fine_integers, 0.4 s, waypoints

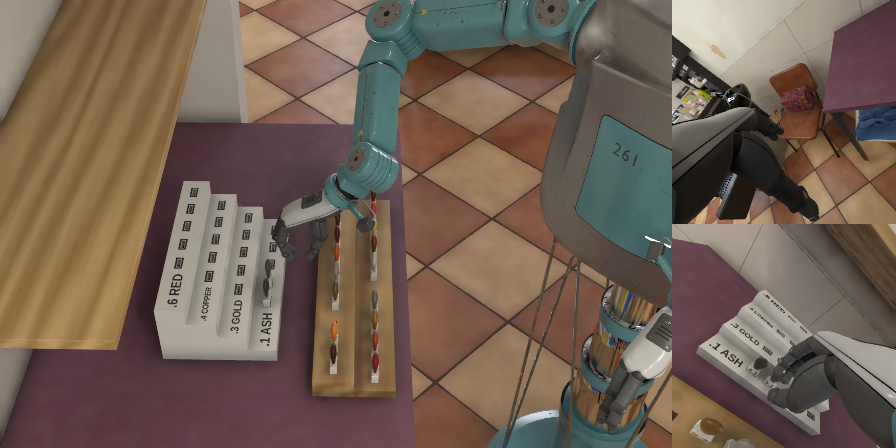R 421 -443 133, 6 -5 -100, 67 -74 8, 17, tips 15 31 124, 24 63 125, 6 63 125. L 373 169 270, 0 0 -100, -100 0 0, 96, tips 15 12 123, 21 -106 124, 4 -106 125. Base. Camera 1169 433 1247, -51 -54 -67, -72 69 0
42086,-44273,13253,28635,11004,611,1705,1496,3092,12415,2400,6332,12519,616,6261,12484,37324,16937,26954,22218,-22207,0,9600,1521,1200,12309,2118,-10568,12423,411,-10622,12529,0,0,0

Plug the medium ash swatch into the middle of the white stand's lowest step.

35608,-32566,10262,28365,11769,389,1754,1528,3080,12421,2399,6270,12528,616,6360,12484,37319,16939,26946,22220,-22207,1,9600,1521,1200,12309,2118,-10568,12423,411,-10621,12529,-5,-3,0
